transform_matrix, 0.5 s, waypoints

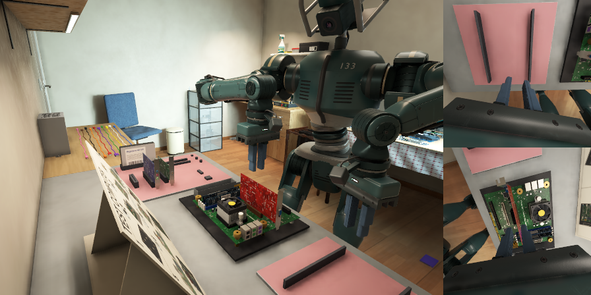R 447 -39 182, 0 0 -100, 96 -29 0, 18. L 476 229 130, -1 1 -100, -52 -85 0, 24. Base. Camera 1000 319 443, -71 -63 -31, -66 75 1
right matrix: 0.289 0.957 0.000 0.447 0.957 -0.289 -0.001 -0.039 -0.001 0.001 -1.000 0.182; gripper: 0.018
left matrix: 0.853 -0.523 -0.007 0.476 -0.523 -0.853 0.005 0.229 -0.009 -0.001 -1.000 0.130; gripper: 0.024
base: 0.000 0.000 0.000

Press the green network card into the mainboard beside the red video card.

right matrix: 0.280 0.960 0.000 0.428 0.960 -0.280 0.000 -0.221 0.000 0.000 -1.000 0.159
left matrix: 0.853 -0.523 -0.006 0.476 -0.523 -0.853 0.006 0.229 -0.008 -0.001 -1.000 0.130
